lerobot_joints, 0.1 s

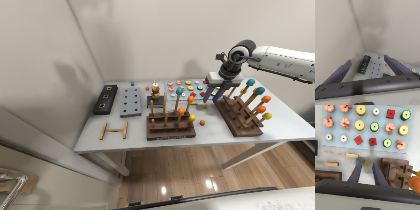R joints 97 58 -99 96 -92 81 -136, 515 -332 65, 14 -2 -99, -11 -99 0, 40. L joints 142 0 -125 37 117 -94 50, 611 155 483, 52 24 -82, 42 -91 0, 128. Torso joints 351. Camera 149 -9 459, 67 -8 -74, -11 -99 0
{"right_j1.pos": 97.2, "right_j2.pos": 58.1, "right_j3.pos": -98.8, "right_j4.pos": 95.9, "right_j5.pos": -92.1, "right_j6.pos": 81.4, "right_j7.pos": -136.0, "right_grip.pos": 31, "left_j1.pos": 142.3, "left_j2.pos": 0.4, "left_j3.pos": -124.9, "left_j4.pos": 37.3, "left_j5.pos": 117.1, "left_j6.pos": -93.9, "left_j7.pos": 50.3, "left_grip.pos": 100, "t1.pos": 351.1}

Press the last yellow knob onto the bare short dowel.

{"right_j1.pos": 96.3, "right_j2.pos": 58.1, "right_j3.pos": -99.0, "right_j4.pos": 96.1, "right_j5.pos": -92.8, "right_j6.pos": 80.3, "right_j7.pos": -135.6, "right_grip.pos": 31, "left_j1.pos": 142.4, "left_j2.pos": 0.4, "left_j3.pos": -124.9, "left_j4.pos": 37.4, "left_j5.pos": 117.1, "left_j6.pos": -93.9, "left_j7.pos": 50.4, "left_grip.pos": 100, "t1.pos": 351.1}
